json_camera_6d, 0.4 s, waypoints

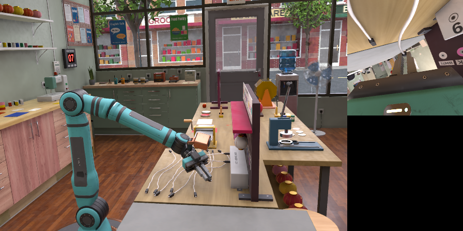R 144 263 1271, 49 57 -66, 87 -32 37, 10. Camera 611, -4 -98 -22
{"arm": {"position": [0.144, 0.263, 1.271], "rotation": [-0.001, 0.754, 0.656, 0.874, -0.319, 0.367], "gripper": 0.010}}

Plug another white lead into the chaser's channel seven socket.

{"arm": {"position": [0.155, 0.235, 1.319], "rotation": [-0.068, 0.786, 0.615, 0.652, -0.432, 0.623], "gripper": 0.000}}
